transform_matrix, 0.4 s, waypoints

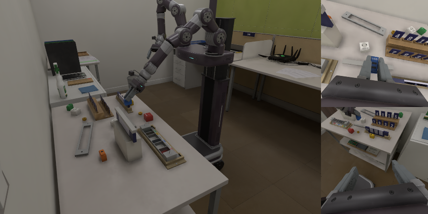R 279 -279 250, 59 46 -67, 62 -79 1, 94. L 664 150 136, 71 2 -70, 3 -100 1, 21. Base. Camera 970 1192 606, -40 -80 -45, -89 46 -2
right matrix: 0.520 0.619 0.589 0.279 0.416 -0.786 0.458 -0.279 0.746 0.006 -0.666 0.250; gripper: 0.094
left matrix: 0.704 0.031 0.709 0.664 0.026 -1.000 0.017 0.150 0.709 0.007 -0.705 0.136; gripper: 0.021
base: 0.000 0.000 0.000

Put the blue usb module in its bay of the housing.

right matrix: 0.519 0.618 0.590 0.279 0.417 -0.786 0.457 -0.279 0.746 0.008 -0.666 0.250
left matrix: 0.702 0.023 0.712 0.661 0.013 -1.000 0.019 0.317 0.712 -0.004 -0.702 0.132; gripper: 0.001
